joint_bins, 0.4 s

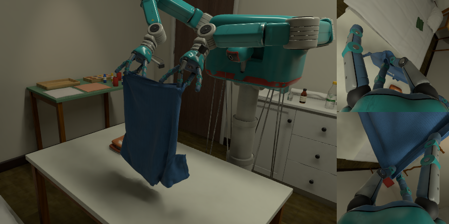R joints 114 57 -125 112 46 -43 104, 573 -236 442, 72 1 -69, 69 2 72, 0, tips 0 0 123, 83 0 119, 0 12 127, -75 0 122. L joints 88 28 -78 91 -136 80 88, 588 33 451, 73 2 -69, 69 1 73, 0, tips 0 -5 121, 76 0 122, 0 -12 127, -76 0 122. Torso joints 662. Base. Camera 1244 585 655, -70 -63 -33, -68 73 3

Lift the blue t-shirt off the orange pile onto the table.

132 144 126 121 129 139 111 0 128 128 128 128 128 128 128 128 128 128 128 128 139 110 131 100 129 126 121 0 128 128 128 128 128 128 128 128 128 128 128 128 128 128 128 128
